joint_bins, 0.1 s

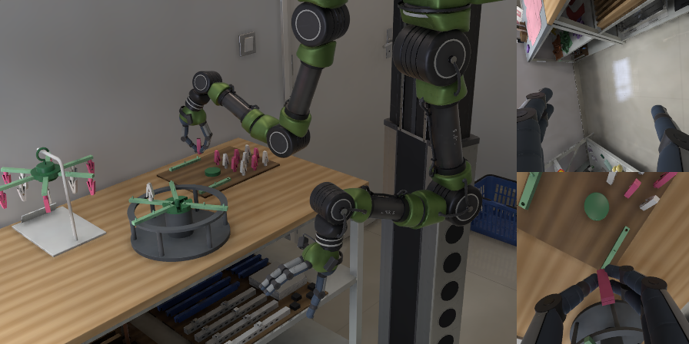R joints 65 13 105 16 -87 154, 304 -655 156, -8 5 -100, -81 58 9, 5, tips 0 -11 144, 12 11 146, -12 12 146. L joints 0 -20 130 0 -105 0, 431 220 124, 71 1 -71, -71 0 -71, 126, tips 0 75 145, 12 -74 147, -12 -74 147. Torso joints 695. Base. Camera 967 1251 955, -38 -83 -41, -90 44 -5

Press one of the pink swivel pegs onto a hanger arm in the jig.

116 128 130 127 126 128 0 128 128 128 128 128 128 128 128 128 128 128 128 128 128 128 255 128 128 128 128 128 128 128 128 128 128 128 128 128
